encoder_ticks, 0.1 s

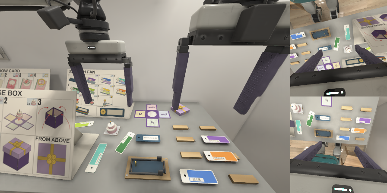R joints 151 25 -112 91 -36 99 -121, 356 -110 1127, 0 0 -100, 0 -100 0, 128. L joints 144 30 -115 89 -45 98 -128, 413 155 1089, 0 0 -100, 0 100 0, 128. Torso joints 250. Base. Camera 161 9 1247, 87 10 -48, 11 -99 0
3770,2333,775,3083,1637,3171,673,128,3686,2388,745,3065,1535,3157,595,128,250,0,0,2048

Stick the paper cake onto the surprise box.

3770,2331,776,3082,1637,3171,673,128,3687,2390,745,3066,1535,3157,595,128,250,-4,0,2087
